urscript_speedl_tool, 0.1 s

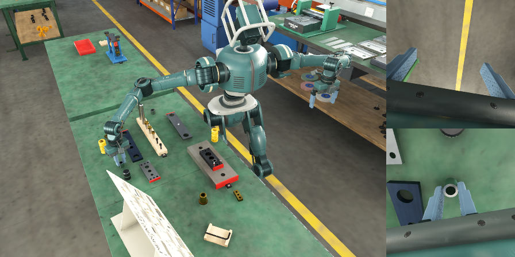R -400 1033 1103, 0 100 -1, -74 0 -67, 24. L 608 836 1275, 0 100 -1, 96 0 29, 110. Base. Camera 1067, -2 61 80, 100 4 0

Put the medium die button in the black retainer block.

speedl(in_tool([0.000, 0.000, -0.024, 0.00, 0.00, 0.00]), a=5) # right
rq_move(253) # right
speedl(in_tool([0.000, 0.000, 0.000, 0.00, 0.00, 0.00]), a=5) # left
rq_move(0) # left
set_base([0.000, 0.000, 0.00])
